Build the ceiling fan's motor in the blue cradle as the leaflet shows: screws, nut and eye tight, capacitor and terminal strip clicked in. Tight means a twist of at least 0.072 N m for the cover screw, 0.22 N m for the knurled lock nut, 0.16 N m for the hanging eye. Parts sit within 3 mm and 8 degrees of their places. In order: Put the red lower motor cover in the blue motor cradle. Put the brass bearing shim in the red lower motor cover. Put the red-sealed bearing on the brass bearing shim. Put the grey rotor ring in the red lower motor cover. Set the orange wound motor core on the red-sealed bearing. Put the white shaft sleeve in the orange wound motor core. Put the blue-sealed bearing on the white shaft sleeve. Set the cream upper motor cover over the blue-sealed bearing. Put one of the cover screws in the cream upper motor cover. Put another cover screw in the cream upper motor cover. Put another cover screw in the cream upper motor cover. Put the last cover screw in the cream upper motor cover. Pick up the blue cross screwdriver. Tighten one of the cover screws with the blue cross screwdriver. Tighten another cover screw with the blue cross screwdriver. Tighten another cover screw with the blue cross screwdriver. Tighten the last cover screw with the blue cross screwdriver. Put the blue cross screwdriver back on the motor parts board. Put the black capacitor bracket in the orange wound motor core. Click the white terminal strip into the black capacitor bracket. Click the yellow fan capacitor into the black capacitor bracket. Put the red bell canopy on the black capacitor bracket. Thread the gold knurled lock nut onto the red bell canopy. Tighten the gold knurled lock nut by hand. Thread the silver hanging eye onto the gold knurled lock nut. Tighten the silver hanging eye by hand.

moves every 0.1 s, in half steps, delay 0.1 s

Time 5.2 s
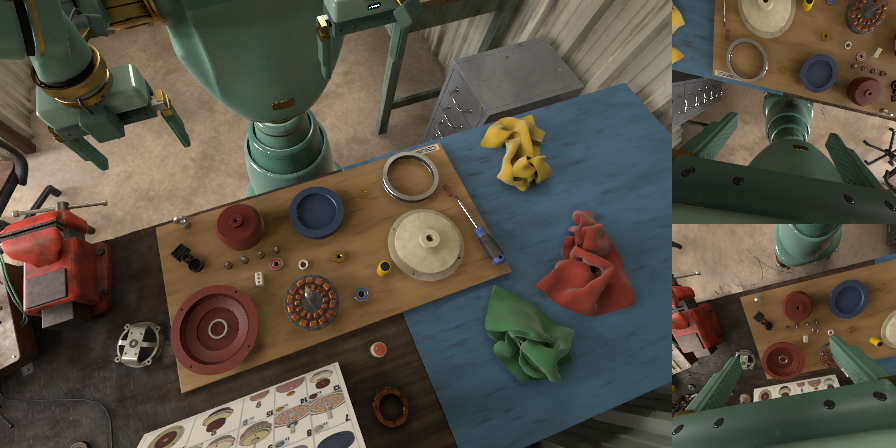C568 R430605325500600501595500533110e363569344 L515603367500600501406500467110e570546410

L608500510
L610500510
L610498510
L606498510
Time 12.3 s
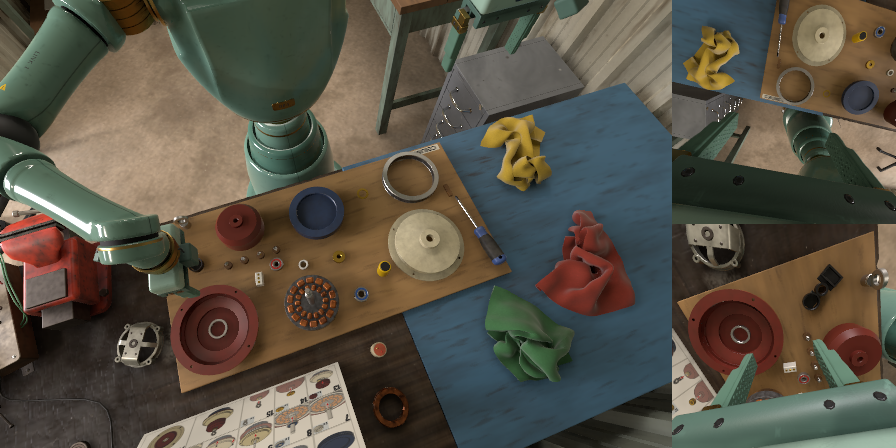C568 R429665291499600501475499597071e372608334 L562603371500600501405500467110e591564435

R525556415
R523552421496500500500
R516548445
R509542472
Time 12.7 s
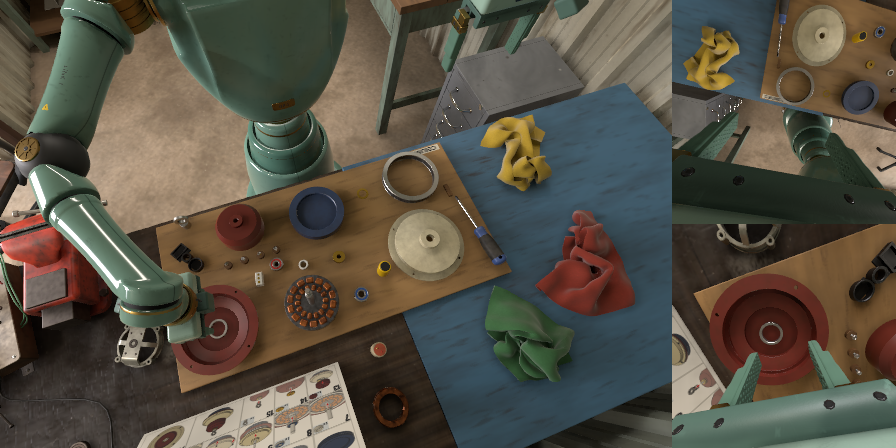C568 R434679273499600502476498597060e394615329 L562603371500600501405500467110e591564435

R502524488
R500508496496500500503
hold
R500498500498500500495
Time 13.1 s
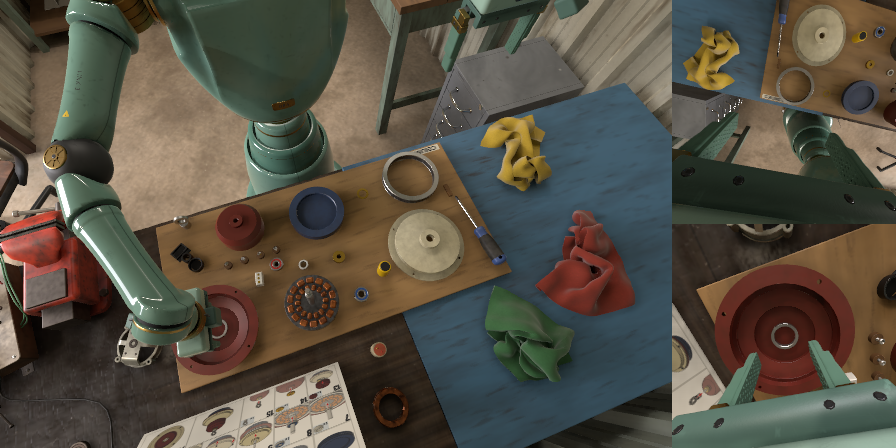C568 R435683270498600500476499597063e396617329 L562603371500600501405500467110e591564435

hold
hold
hold
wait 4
R494512502502500498500
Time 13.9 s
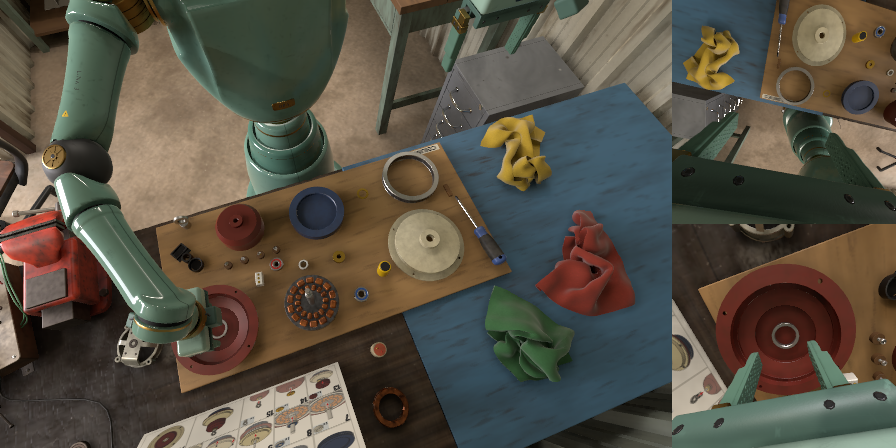C568 R435683270498600499476500597058e395617329 L562603371500600501405500467110e591564435

R488528504
R490540504
R498546502
R502542500
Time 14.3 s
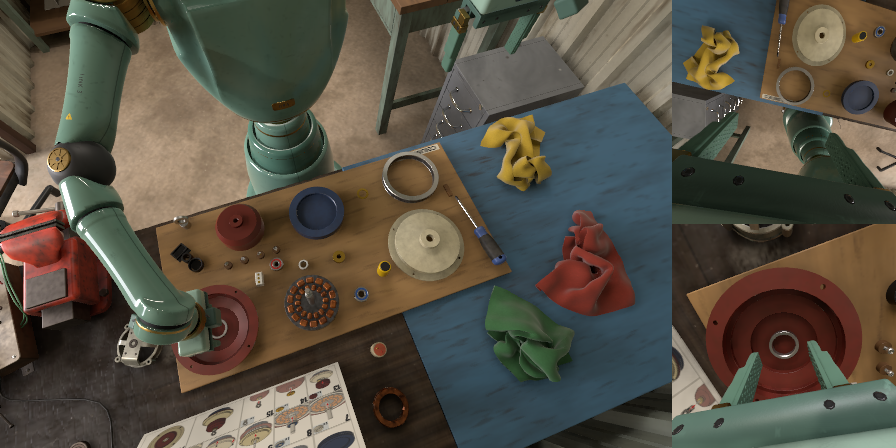C568 R433690271499600501476499597058e395619330 L562603371500600501405500467110e591564435

R500532500
R500518500
hold
hold
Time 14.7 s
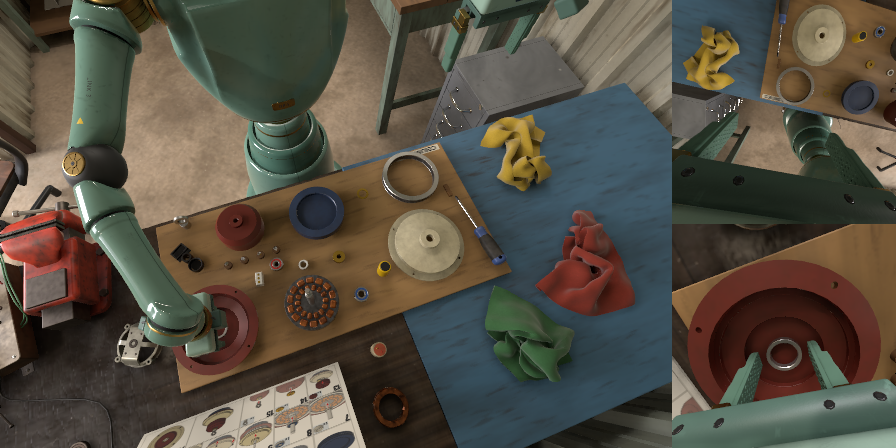C568 R433696271499600501476499597058e398622331 L562603371500600501405500467110e591564435

hold
R498500502500500500460
R498500502500500500460
R500498500500500500460
hold
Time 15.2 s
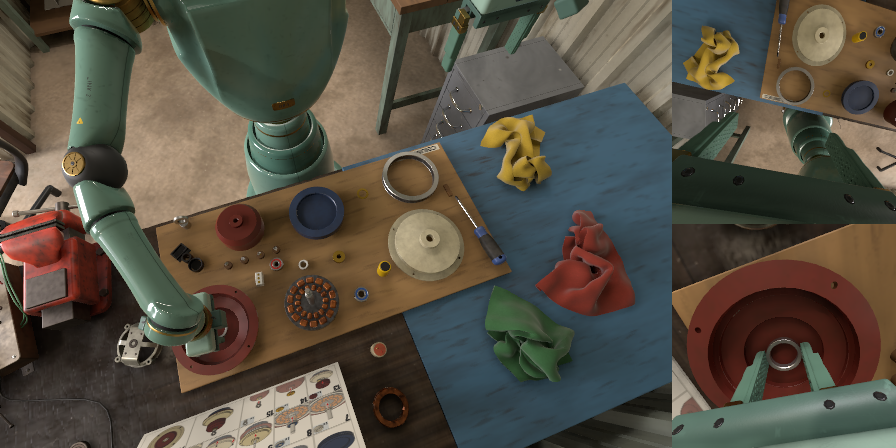C568 R433696271499600501476499597041e398623331 L562603371500600501405500467110e591564435

R500486500
R500464500
R504436508
R515416524e464460493
R532420545
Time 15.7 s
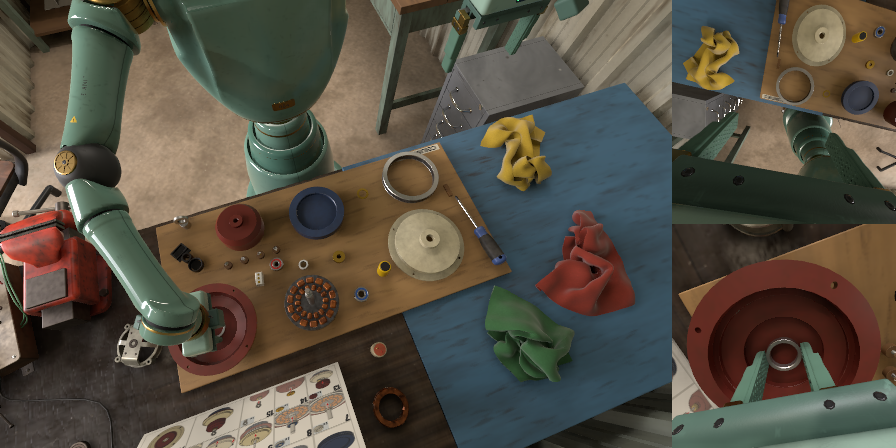C568 R434690271499600500476499597041e395620330 L562603371500600501405500467110e591564435

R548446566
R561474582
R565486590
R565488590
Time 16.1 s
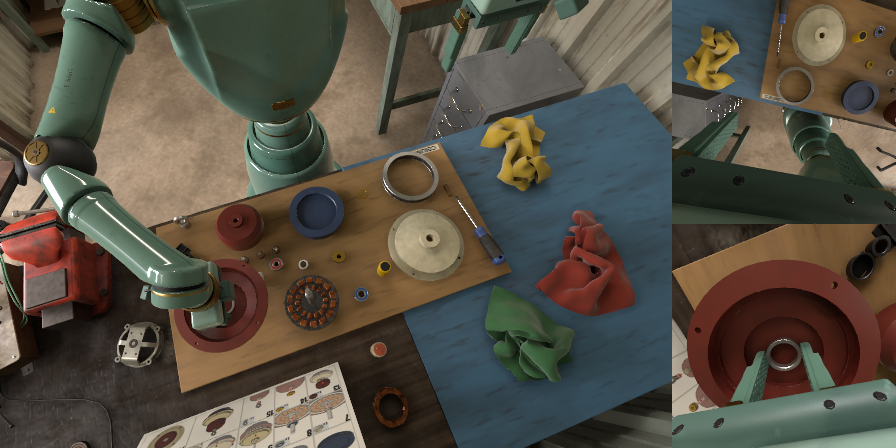C568 R445678285499600500476500597041e389615330 L562603371500600501405500467110e591564435

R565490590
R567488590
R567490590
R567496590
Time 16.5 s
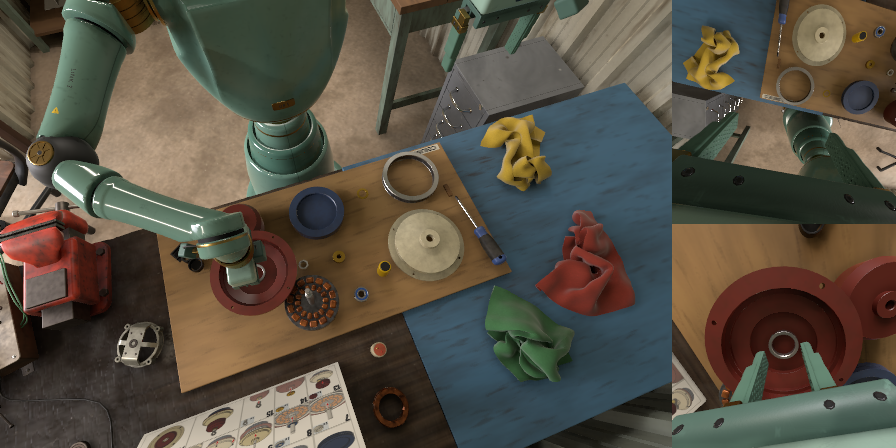C568 R459676303500600500476500597042e393615329 L562603371500600501405500467110e591564435

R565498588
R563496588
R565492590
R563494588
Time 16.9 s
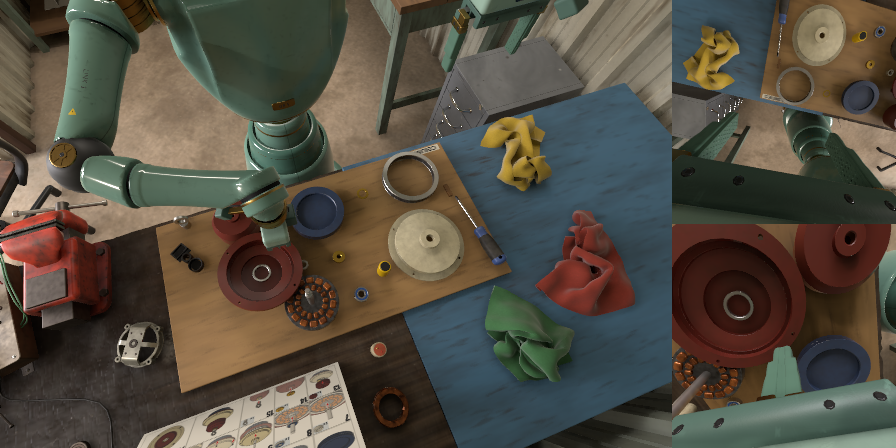C568 R472676319500600500476500597000e401615328 L562603371500600501405500467110e591564435

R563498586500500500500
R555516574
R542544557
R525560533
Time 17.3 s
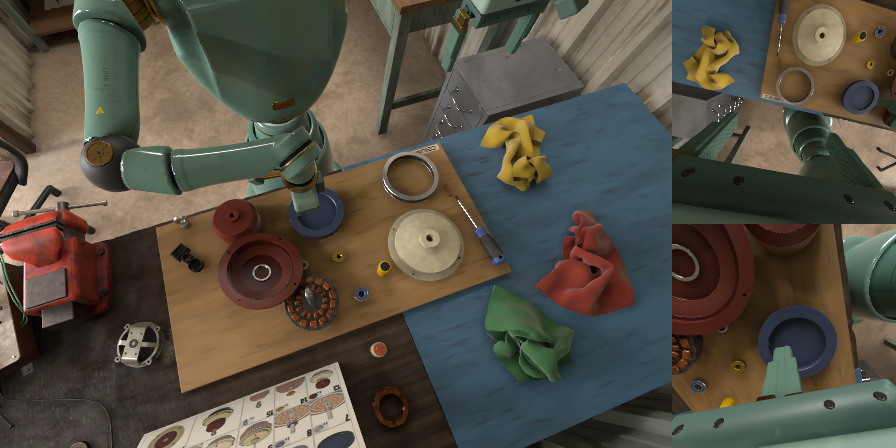C568 R486677338500600500476500597000e416616329 L562603371500600501405500467110e591564435

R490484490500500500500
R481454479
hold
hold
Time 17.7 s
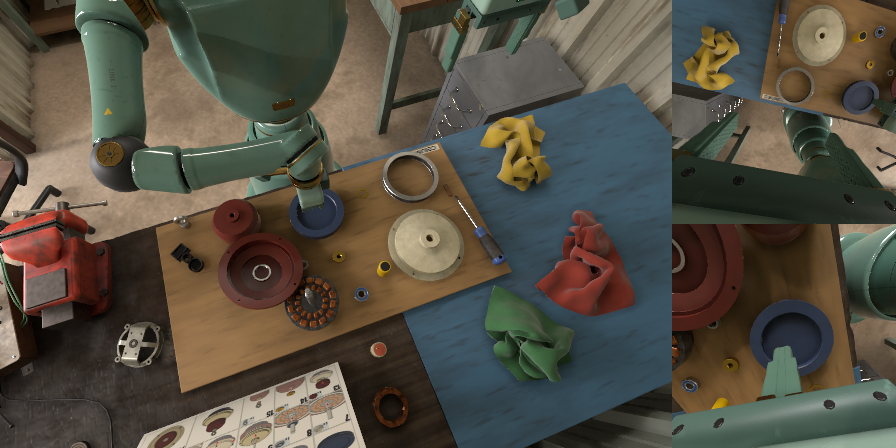C568 R486677338500600499476501597000e415615329 L562603371500600501405500467110e591564435

hold
R485500480496500502509
R469500461494500502523
R452500438490500504500
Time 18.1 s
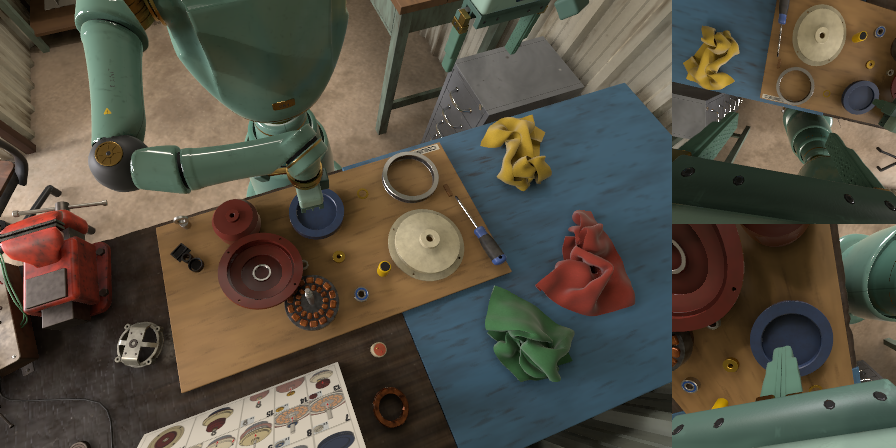C568 R484677335499600498476502597021e412614328 L562603371500600501405500467110e591564435

R441502422486500506515
R433502410484500509500
R431500408484500509515
R431500410484498509500
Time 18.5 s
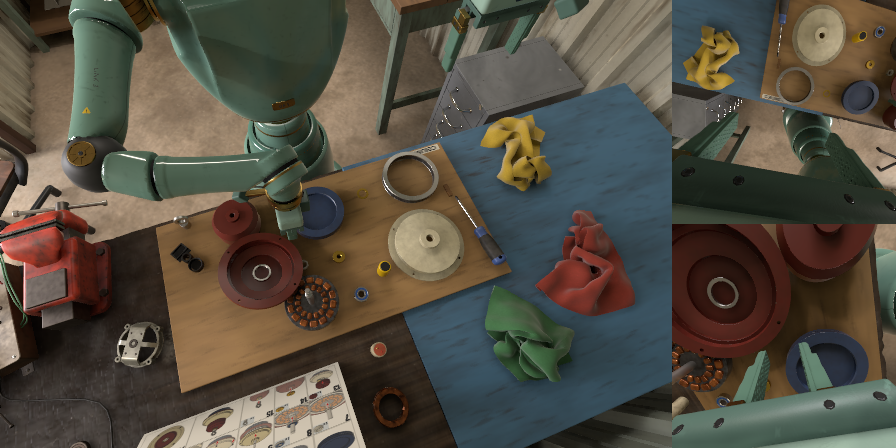C568 R473678321495599490476508597038e405613328 L562603371500600501405500467110e591564435

R435502416486498506505
R452512438490500504500
R471520463492500504500
R487516482
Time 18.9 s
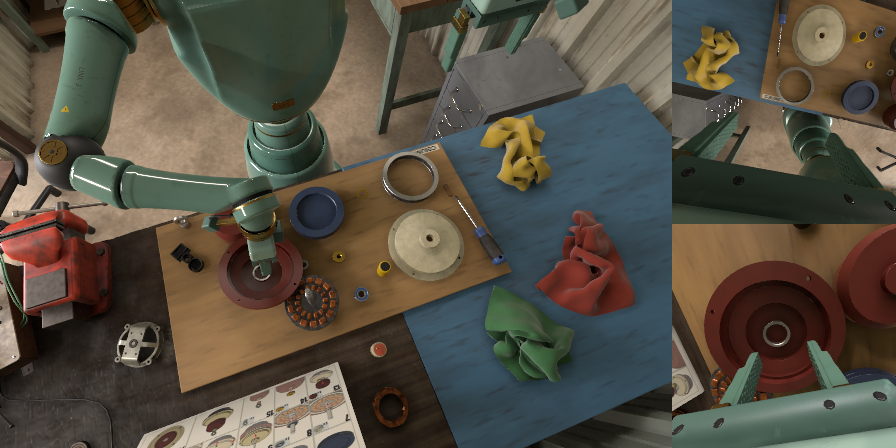C568 R460679304490598481474516595058e396613328 L562603371500600501405500467110e591564435

hold
hold
hold
hold
R498518498
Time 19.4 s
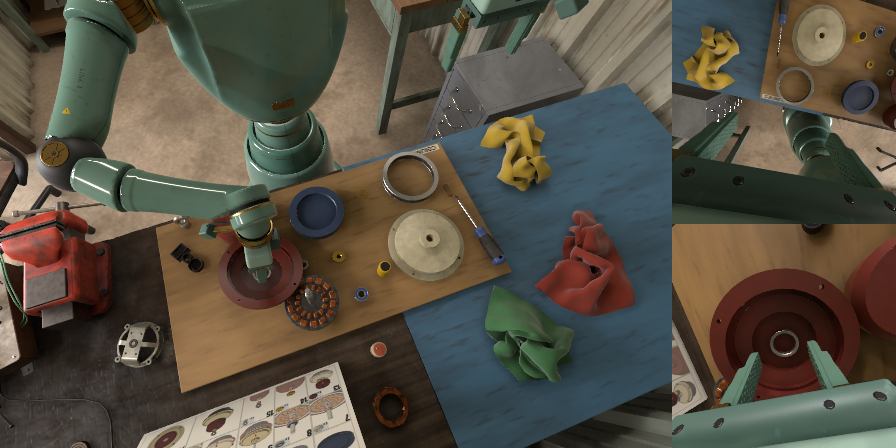C568 R458681302489597479474517595058e395614329 L562603371500600501405500467110e591564435

R498536494
R496542492502502500500
R498536494
R498522498
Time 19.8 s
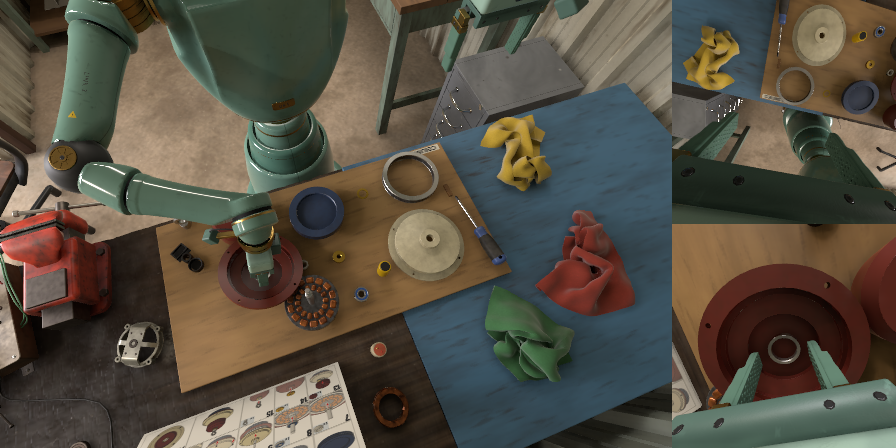C568 R457687301488597480474516595058e396618329 L562603371500600501405500467110e591564435

hold
hold
hold
R500498500500500500460
R500498500500500500460
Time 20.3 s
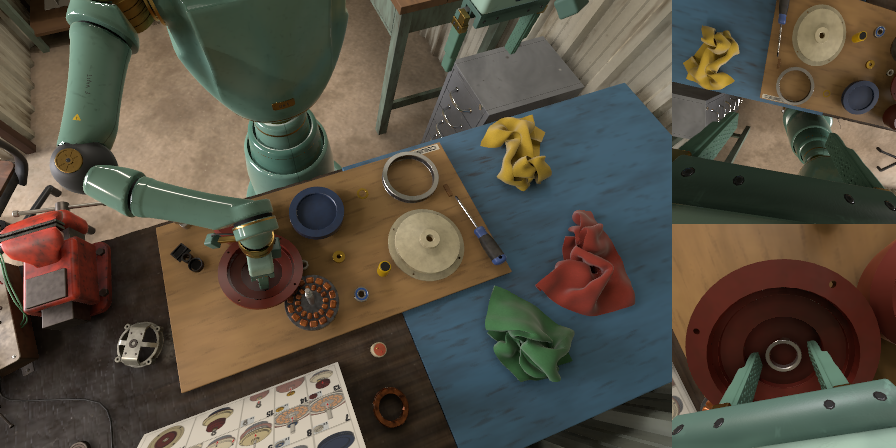C568 R457690301488597480474516595058e396619330 L562603371500600501405500467110e591564435

R500498500500500500460
R500500502500500500490
R500490500500500500490
R502472498500500500490
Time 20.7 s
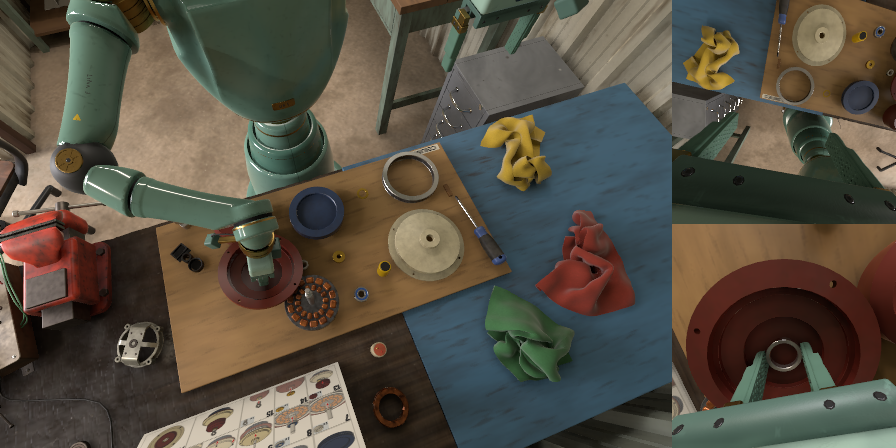C568 R457690300488597480474516595041e396619330 L562603371500600501405500467110e591564435

R506456500500500498500
R512452512502500498500
R525458531506500496500
R544474557510500494500
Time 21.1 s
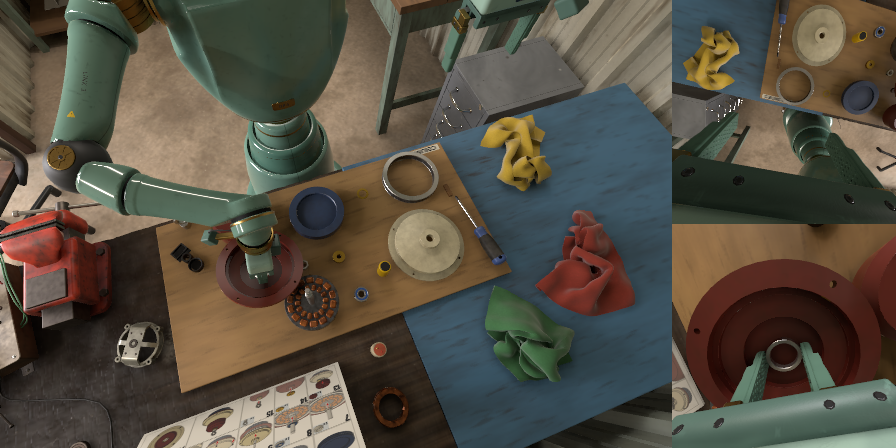C568 R458684301489598481475516595041e396616329 L562603371500600501405500467110e591564435

R554488572514500494500
R559492580516500493500
R559492582516500491500
R557492582516500491500
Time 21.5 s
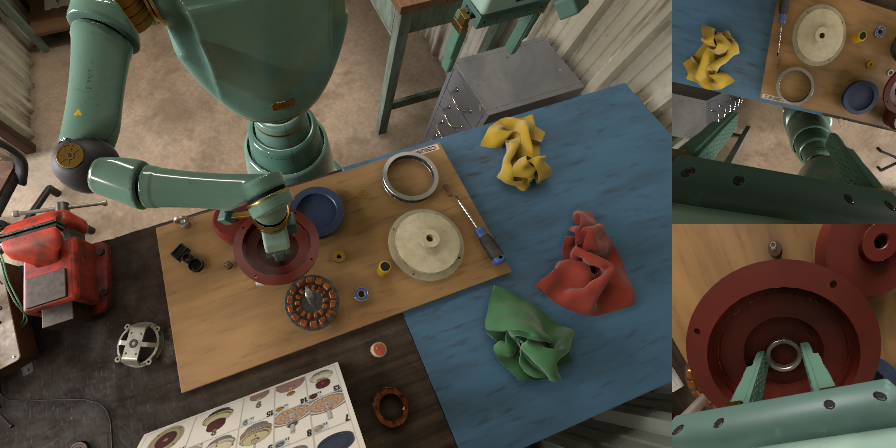C568 R469681314494599490476508597041e402615328 L562603371500600501405500467110e591564435

R557492580514502494500
R557492578510500496500
R555500574
R546516564
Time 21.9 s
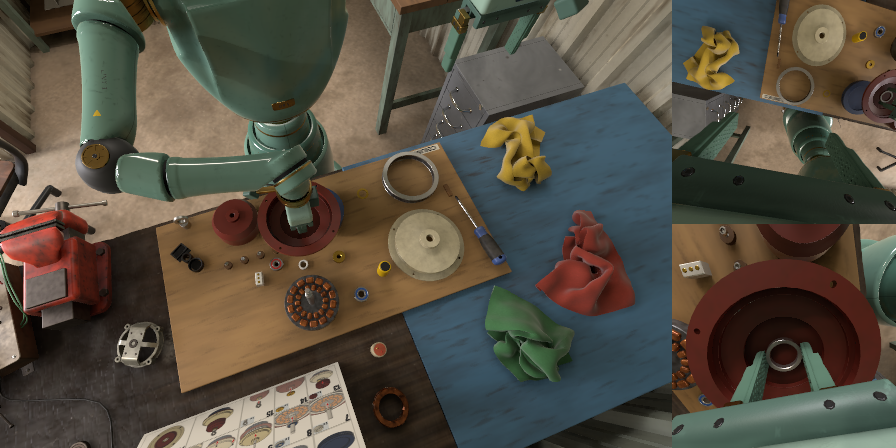C568 R482680331499600500477500597041e411616328 L562603371500600501405500467110e591564435

R532530545e537532515
R517538521e516536513
R504530506
R498512500
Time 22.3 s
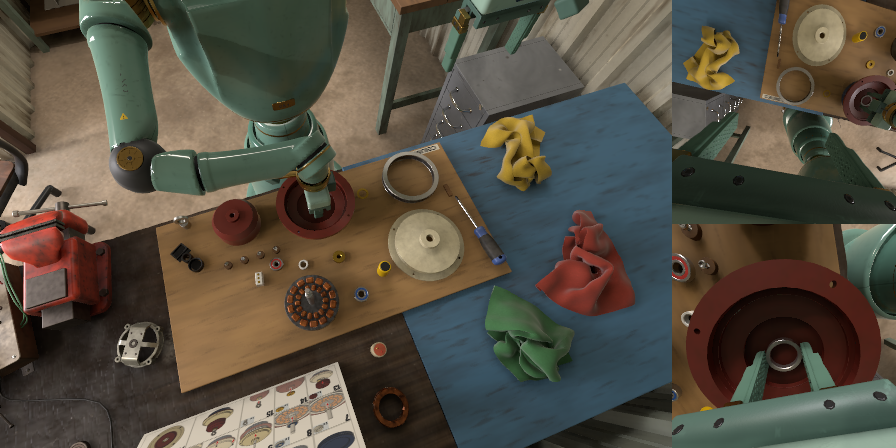C568 R489687341499600500476499597041e419622331 L562603371500600501405500467110e591564435

hold
hold
hold
R500500502500502500500
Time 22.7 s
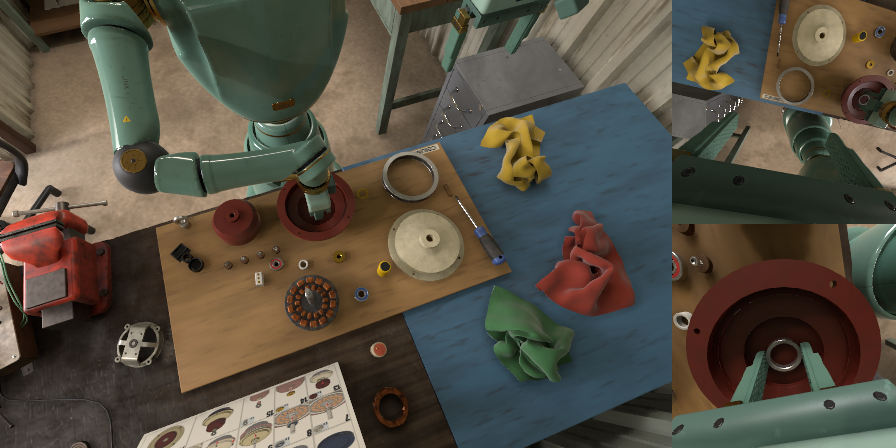C568 R489688341499600500476500597041e419622331 L562603371500600501405500467110e591564435

R500502502
R500504502
R498506502
R498506502
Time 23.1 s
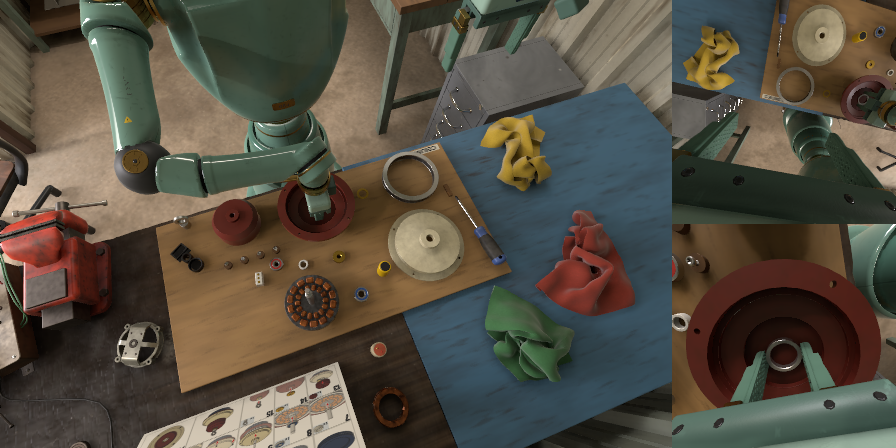C568 R489689341499600500477499597041e419623332 L562603371500600501405500467110e591564435

R500504500
R500504500
R500504502
R500506502
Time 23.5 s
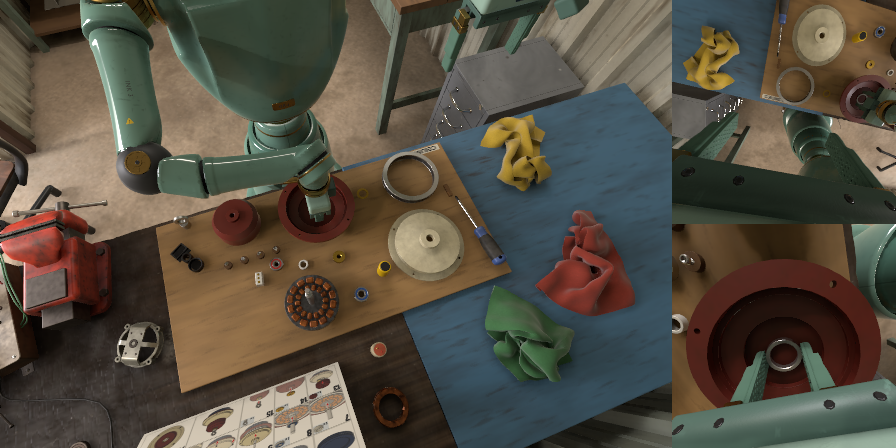C568 R489692341499600500477499597041e419625332 L562603371500600501405500467110e591564435

R500504500
hold
R500498500500500498500
hold
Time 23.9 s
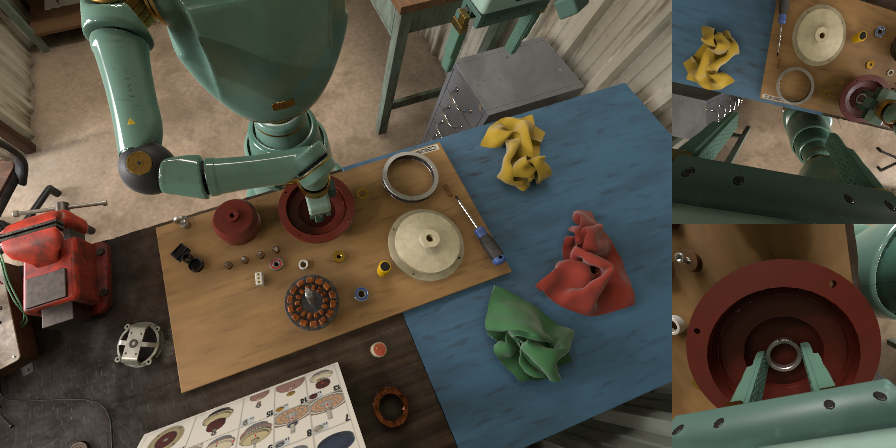C568 R489692341499600501477499597041e419625333 L562603371500600501405500467110e591564435

hold
R500502500500500500514 L492514498500500500497
R500498500500500500512 L484532495500500500490
R500480502 L472556491
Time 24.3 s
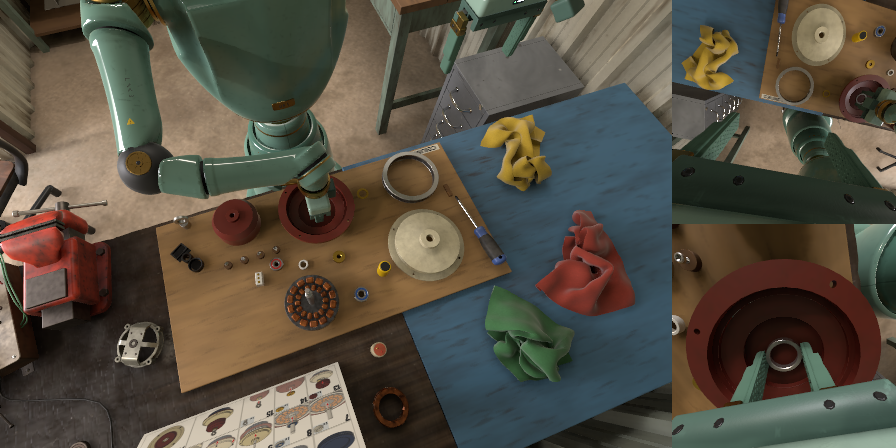C568 R489693341499600501477499597054e419625333 L561605371500600501405500467100e591564435

R498456500 L462574487500500500492
R488432498 L455588486
R474422493 L451592484498500500491
R447438484 L451594484
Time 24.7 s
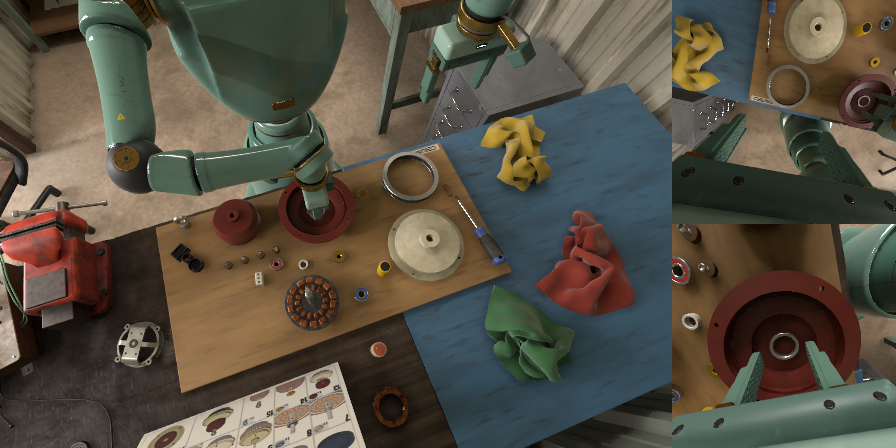C568 R488682340500600501477499597053e418620330 L553621368500600501406501467083e592569429

R419462473 L451596484498500500492
R403476467 L449596484
R401480467 L449596484500500500492
R403482469 L451594484
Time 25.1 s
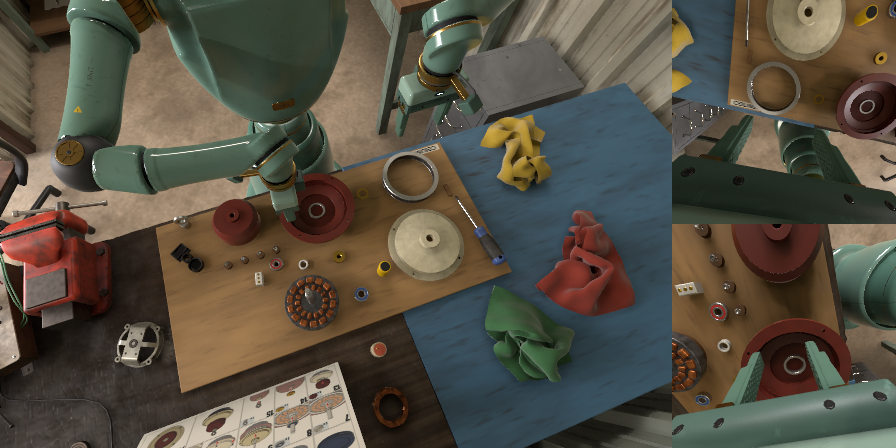C568 R469673334500600500477500597053e397612328 L542644364501600502406502467067e590577415

R401482467 L451596484498500502492
R401482467 L451594484
R401480467 L451596484498500500492
R403480467 L453596484
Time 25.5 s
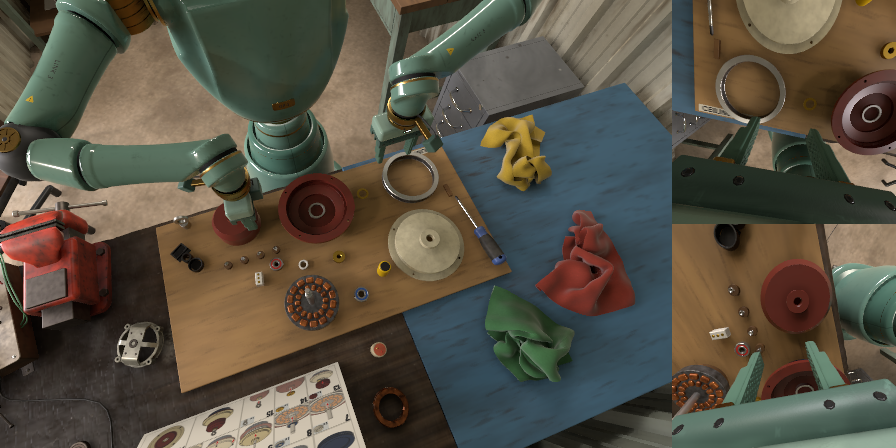C568 R451670328500600501477499597053e382609331 L533662361501600501406501467051e587584405

R403480467 L453596484498500500492
R401480467 L451596484
R403482469 L455592484
R413484471 L470574489
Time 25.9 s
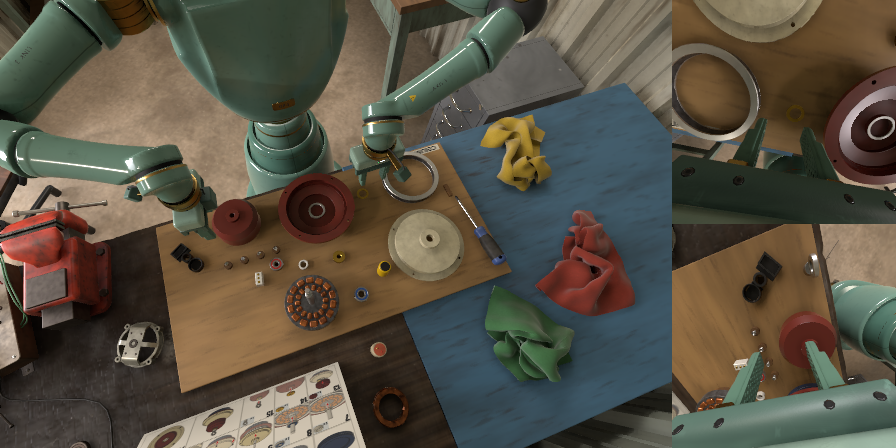C568 R427665320500600501477499597053e359605341 L522684357501600501405501468043e578599391

R425486477 L486556494
R447488484 L496530498
R468492491 L498510500498500500503
R486496494
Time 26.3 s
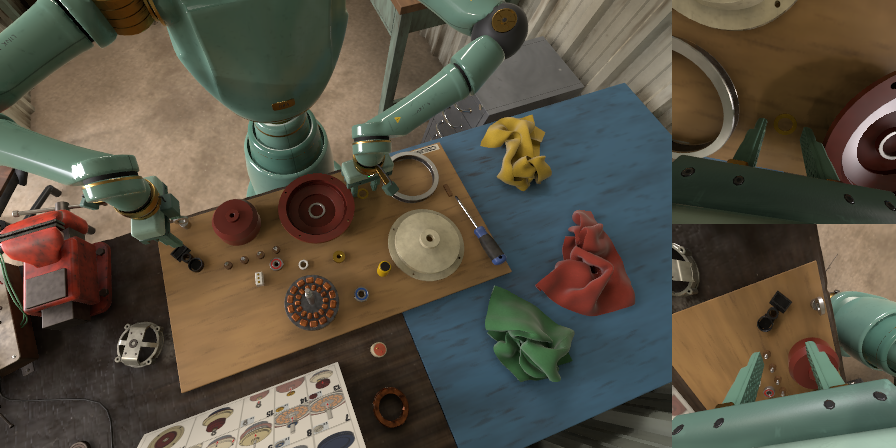C568 R416663317500600501477499597053e352603347 L520692356501600501405501467043e575605389

R496498498 L500500500500500500496
hold
hold
L500498502
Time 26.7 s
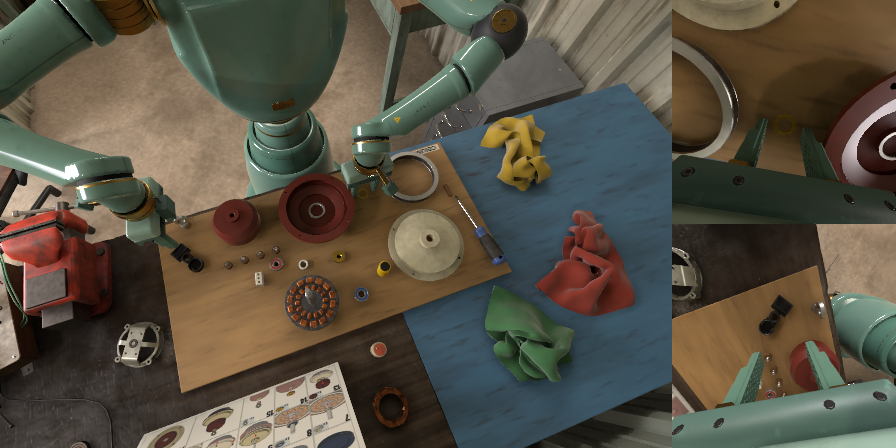C568 R415663316499600501477499597053e351603348 L520692356501600501405501467042e575605389

hold
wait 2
L500508500500500502500
L500518500
L500520500
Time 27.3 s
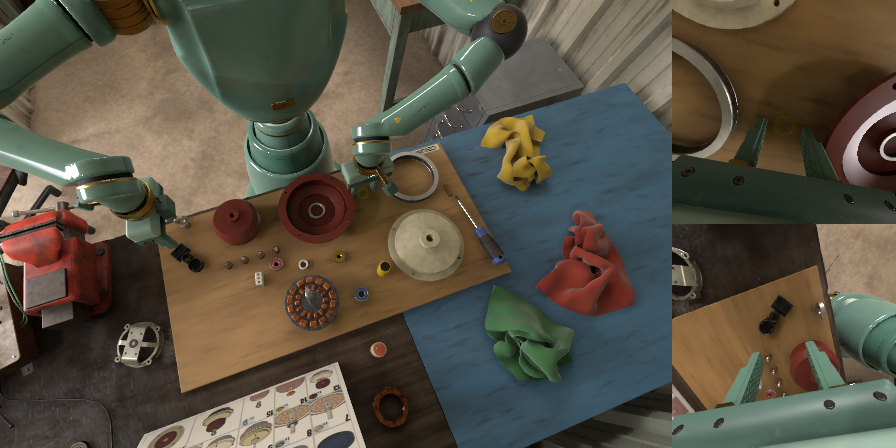C568 R415663316499600501477499597053e351603348 L520694356500600501405500467042e575606389

L498518500
L498510500
hold
hold
L500502502500500500497
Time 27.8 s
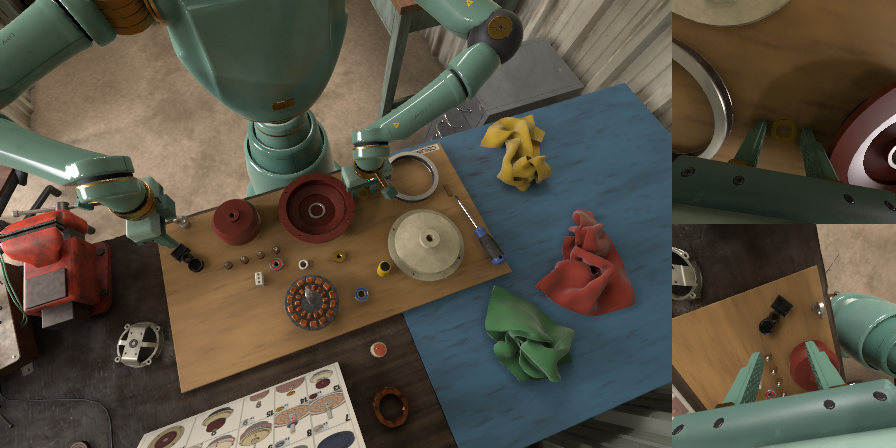C568 R415663317499600501477499597053e351603348 L520696356500600501405500467042e575608389

hold
L500502502500500500497
hold
L500502500500500500497
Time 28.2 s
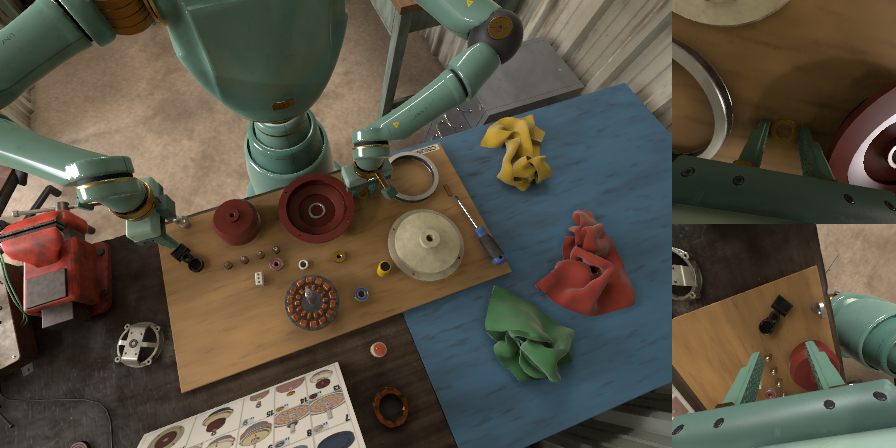C568 R415663316499600501477499597053e351603348 L520696356500600501405500467036e575608389

hold
L500502500500500500497
hold
L500502500500500500497
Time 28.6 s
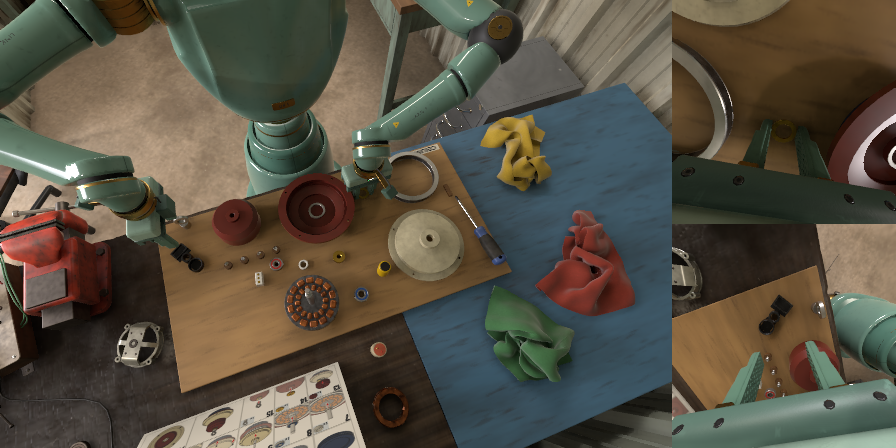C568 R415663317499600501477499597053e351603348 L520696356500600500405500467030e575608389

hold
L500498502
L500480502
L498454500
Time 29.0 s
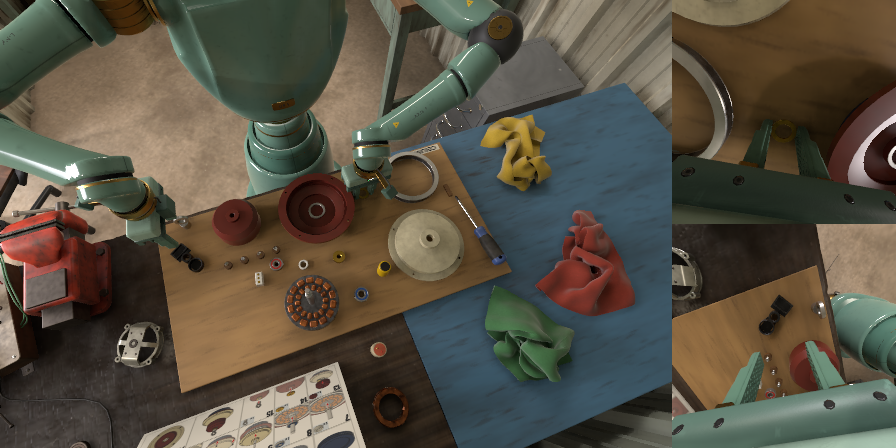C568 R415663316499600501477499597053e351603348 L520696356500600501405500467030e575608389

L492426496
L480414491
L451432478
L423460463
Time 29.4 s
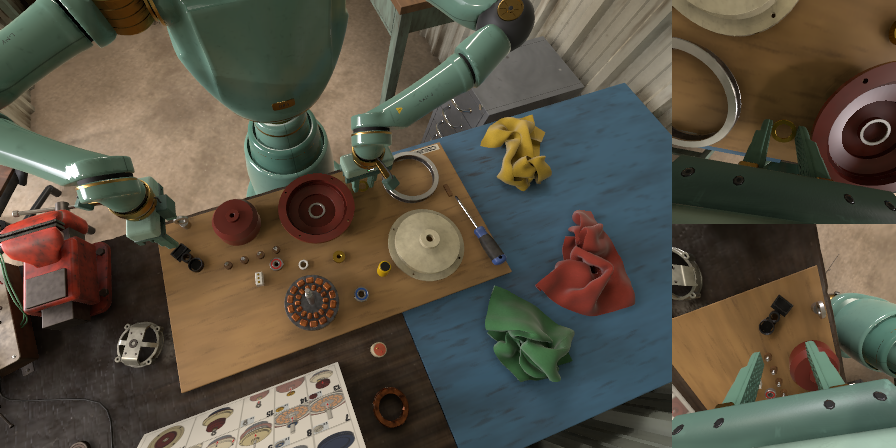C568 R415663316499600501477499597053e351603348 L518683355500600500405500467030e575599388

L408488455
L404504455
L413522459
L427536464
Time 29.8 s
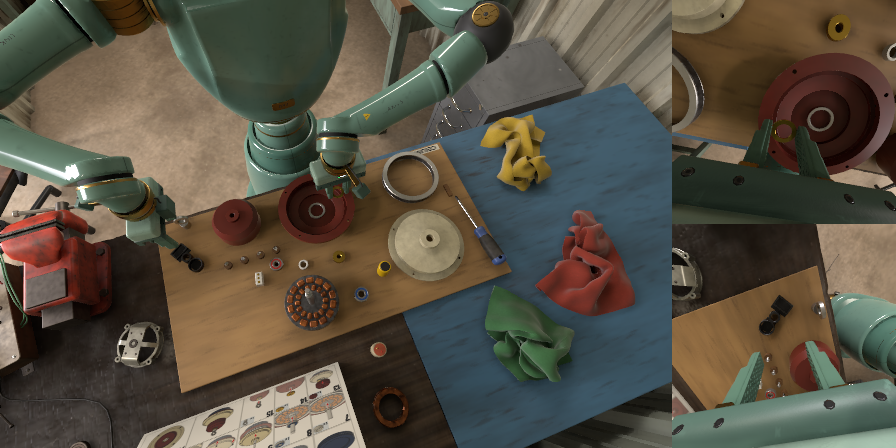C568 R415663316499600501477499597053e351603348 L500679347501600501405501467030e560597376

L455544478
L482542491498500502500
L498528500
hold
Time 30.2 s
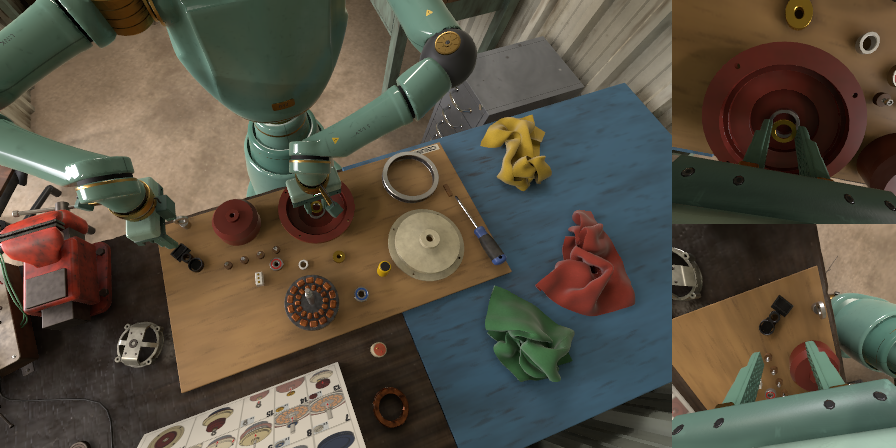C568 R415663316499600501477499597053e351603348 L490687342500600501405501467030e549604371

L500500500
hold
hold
L500502500
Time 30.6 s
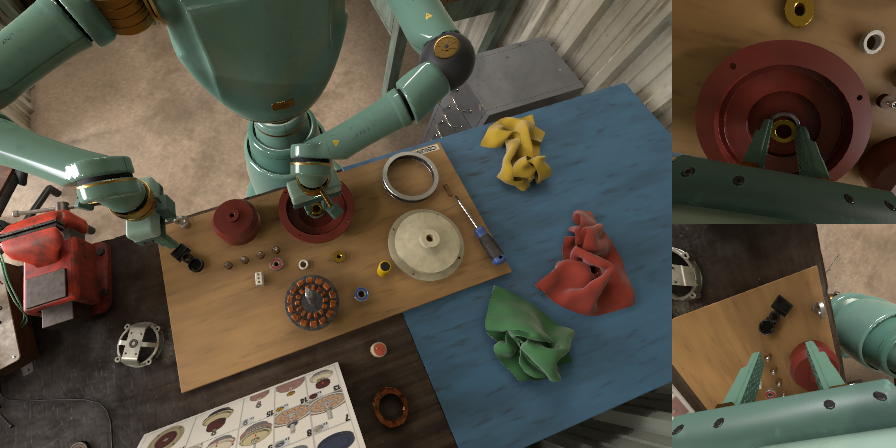C568 R415663316499600501477499597053e351603348 L490688341500600500405500467030e549605371

L500504500
L500506500
L500508500
hold
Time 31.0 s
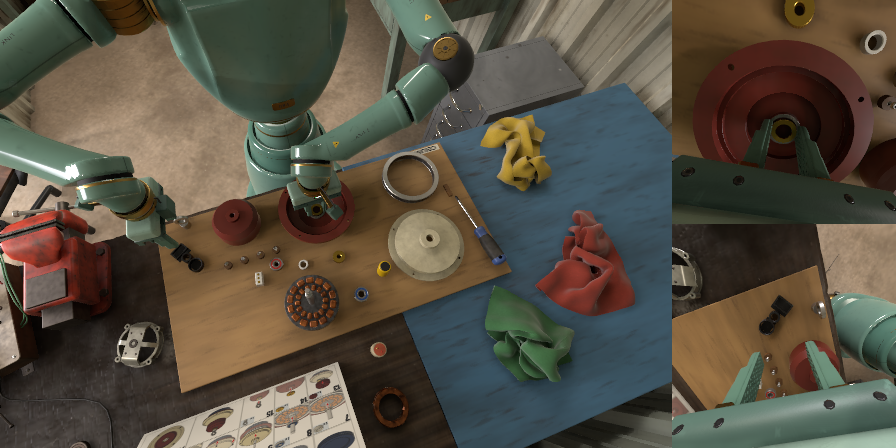C568 R415663316499600501477499597053e351603348 L490689341500600500405500467030e549605371

hold
L500500500
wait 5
R514506498500488500503 L500500502500500500507
R532516495500474500497 L500496502
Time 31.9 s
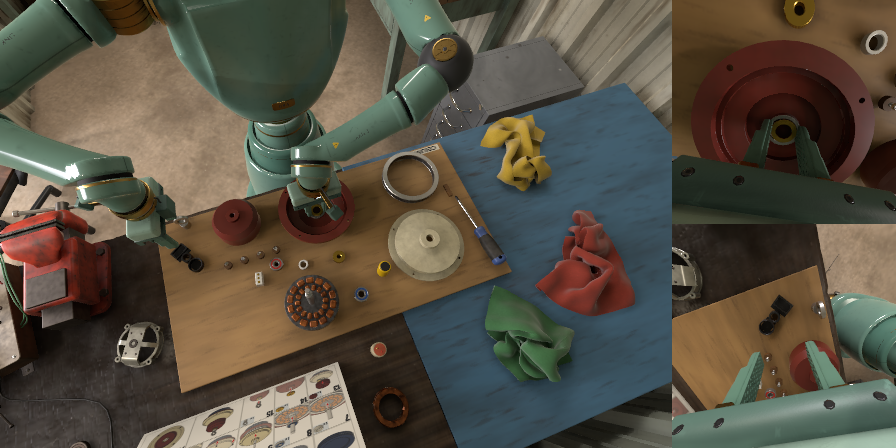C568 R415663316499600501477499597053e351603348 L490690341500600500405500467030e549606371

R556528492500456500500 L500474500
R572536490500444500500 L506452502
R582540487498434500500 L534446513
R586542485498430498497 L569452526
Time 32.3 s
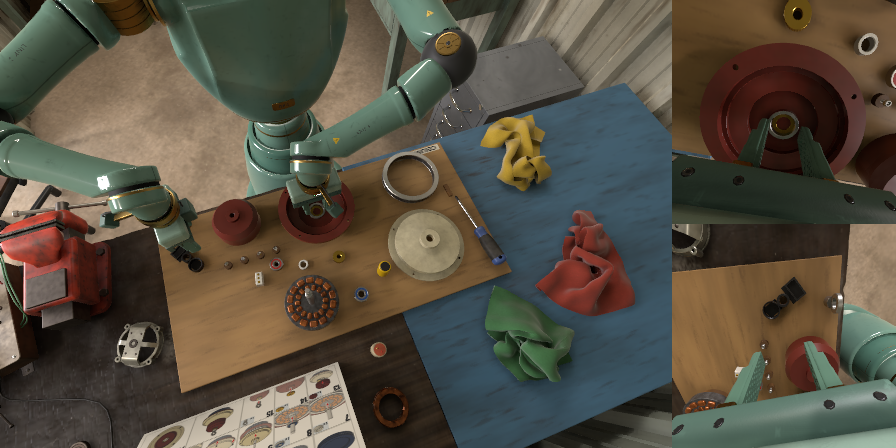C568 R425668315499600501450498587050e360607341 L490685341500600500405500467037e550602372

R588542485500430498507 L589462533
R588544485498430498500 L597470535
R588546485498430498500 L601472535
R588544485498430498497 L603472537
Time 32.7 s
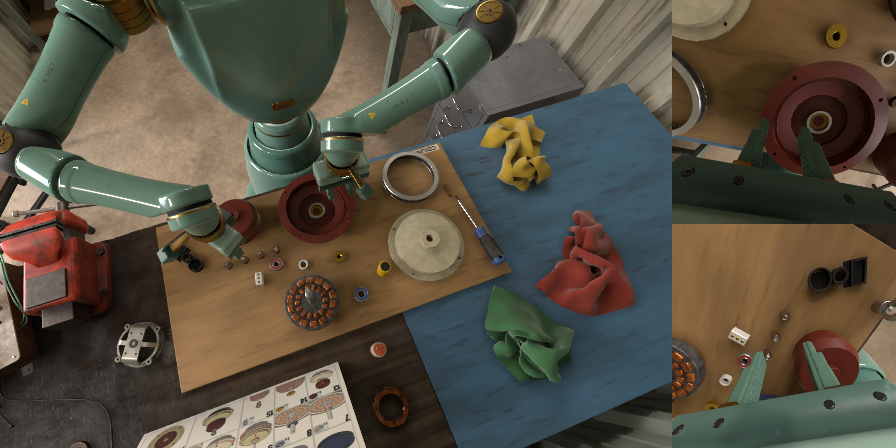C568 R443678311499600501414498551047e376615334 L507676347499600500405499467037e566595380

R586542485498432498500 L601474539
R578542487498436498500 L601474539
R554542492498456498500 L601474537
R526538497498478498500 L601474537
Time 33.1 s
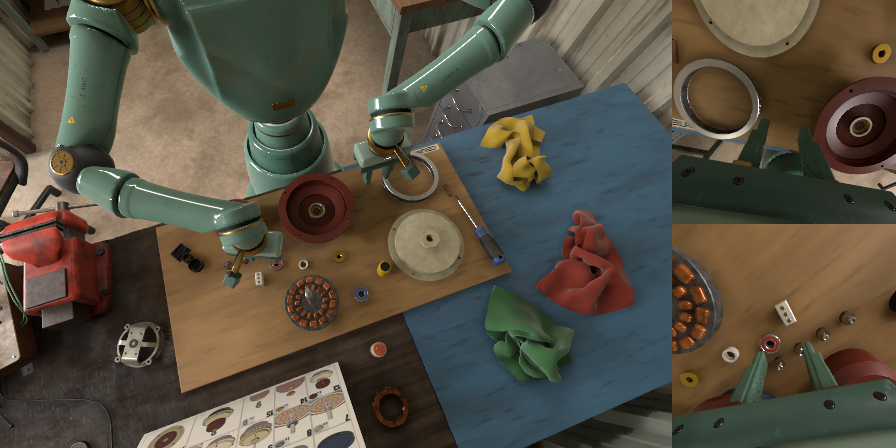C568 R461688308499600501400499504044e394624332 L528670354499600500406499467037e582591397

R508522498 L599474537
L599472537
L595476535
L583480529
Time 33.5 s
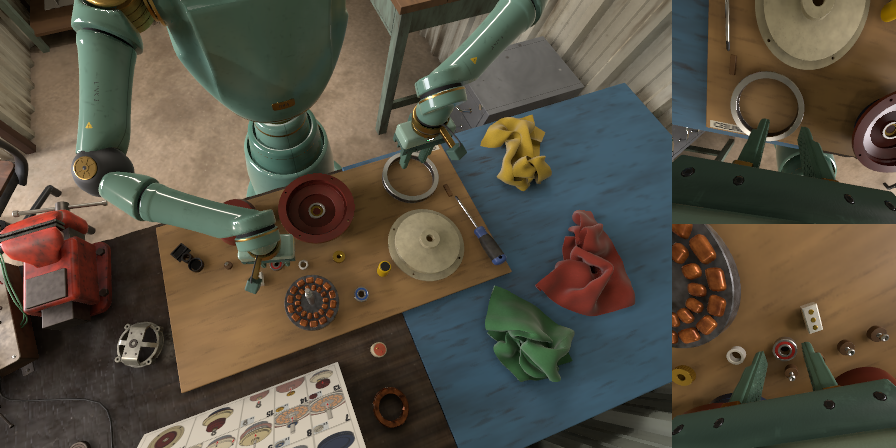C568 R464693307499600501400499494044e398627332 L549665362499600500405499467037e593590416

L559486520
L534490513
L516494507
hold
